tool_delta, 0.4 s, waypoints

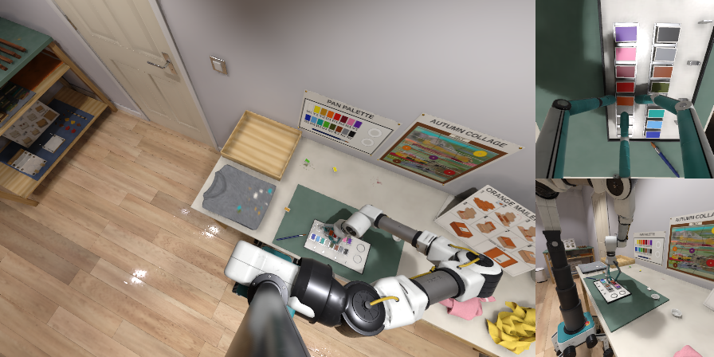R 312 1205 173, -12 99 5, -81 -7 -59, 31, tips 0 -24 199, 22 14 200, -14 8 197. Base. Camera 2039, 0 93 36, 100 1 0

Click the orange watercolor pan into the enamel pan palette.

R504499488500500500492t500506501i494494500m503498502 B500500500
